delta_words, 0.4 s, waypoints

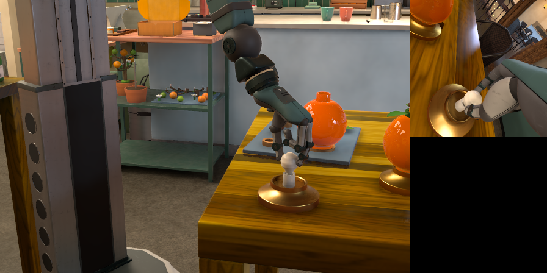R 161 320 881, 0 100 0, 70 0 -71, 17, tips 15 25 125, 16 67 125, 6 45 69. Camera 409, 0 30 95, 100 1 0

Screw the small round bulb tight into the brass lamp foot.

R down 1 tipaway 0 open 8t500495500i501505500m500500499
